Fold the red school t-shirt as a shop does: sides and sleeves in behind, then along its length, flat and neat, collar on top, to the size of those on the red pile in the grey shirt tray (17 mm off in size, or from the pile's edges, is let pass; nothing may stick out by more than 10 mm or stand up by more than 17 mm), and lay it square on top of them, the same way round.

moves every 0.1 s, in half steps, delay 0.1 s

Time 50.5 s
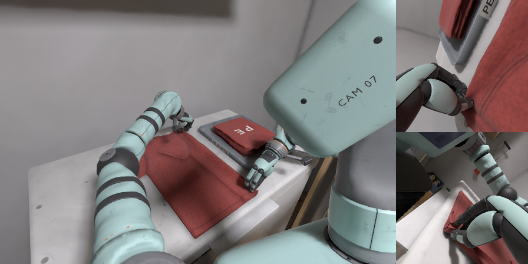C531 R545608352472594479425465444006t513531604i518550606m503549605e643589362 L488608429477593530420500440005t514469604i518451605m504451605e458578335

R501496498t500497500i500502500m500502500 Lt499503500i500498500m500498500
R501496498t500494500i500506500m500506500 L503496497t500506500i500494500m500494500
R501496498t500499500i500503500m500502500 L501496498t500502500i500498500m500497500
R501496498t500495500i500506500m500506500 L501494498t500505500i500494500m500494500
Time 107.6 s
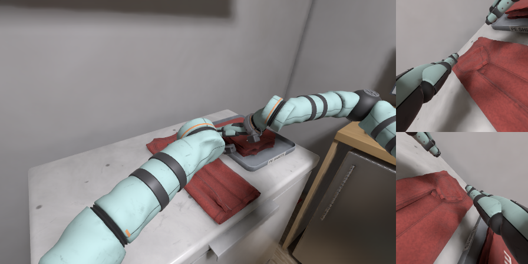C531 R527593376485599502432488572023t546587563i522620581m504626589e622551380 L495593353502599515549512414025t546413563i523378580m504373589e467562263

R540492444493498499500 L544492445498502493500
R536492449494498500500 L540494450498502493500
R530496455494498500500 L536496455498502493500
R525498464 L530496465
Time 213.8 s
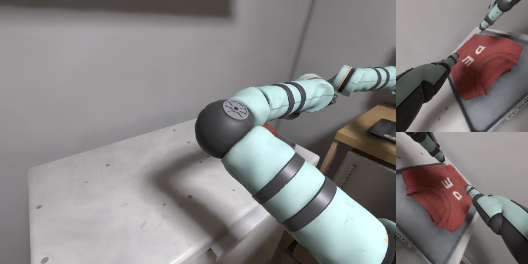C531 R588582406494600499434497575024t547587562i522619584m504629586e679541408 L560582385504600506552504415026t547413563i523378580m503371586e512538315

R503526503516502506500 L493528496511498515500
R503528503516502506500 L494526498511498515500
R502526504515500505500 L494524498508496512500
R502522504515500505500 L495522496507496511500
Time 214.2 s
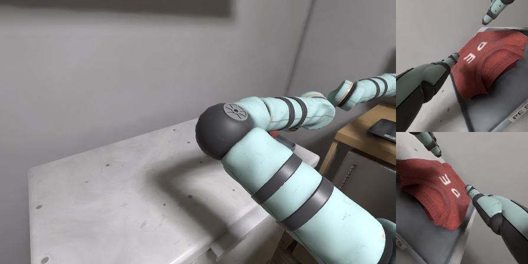C531 R589589408489599511436485575024t547587562i522619584m504629586e680544409 L558588385493599514552516416026t547413563i523378580m503371586e512540316

R503516503512502505500 L497518497505498510500
R503510500 L497512497505500507500
R501504498504500501500 L498504496
R500500497 L500500497502500501500
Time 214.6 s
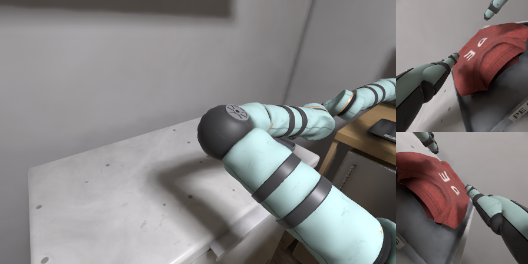C531 R589592409487598517437478574024t547587562i522619584m504629586e680547410 L557592386487598518552522418026t547413563i523378580m503371586e513542318

L500498497
hold
hold
R494502500 L497500500
R486508504 L492506506
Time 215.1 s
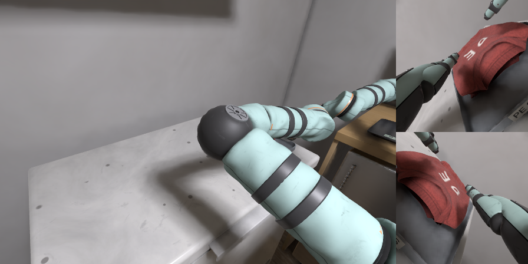C531 R589593409486597518437477574024t547587562i522619584m504629586e680547410 L557593386487597518552522418026t547413563i523378580m503371586e513542318

R484516510498500499500 L488516511
R486522514 L487524512
R488530511 L490530512
R492534506 L494534508
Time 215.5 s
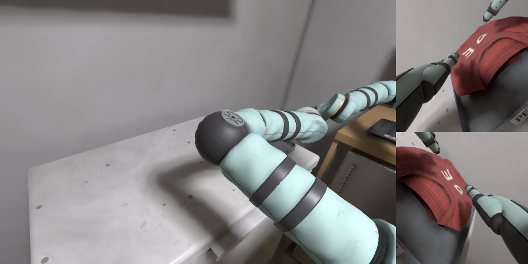C531 R586597412487598517436478574024t547587562i522619584m504629586e677549412 L554596388487597518552522418026t547413563i523378580m503371586e512546318

R497536503 L496536502
R500536500 L498536499
R500534497 L500534497
R501530496 L500530497
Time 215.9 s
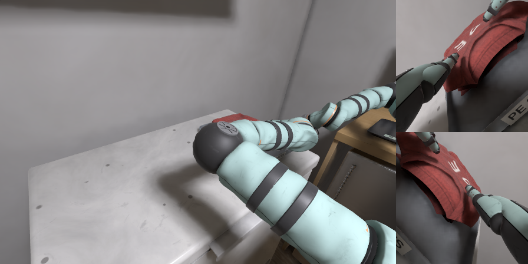C531 R585606413487598518436478574024t547587562i522619584m504629586e675555413 L553606390487597518552522418026t547413563i523378580m503371585e511553320

R501524496 L500524497
R500520497e495506503 L500520497
R500514497i501502497e493504502 L501512498m500501501
R498506499i501502496m500499501 L501508498
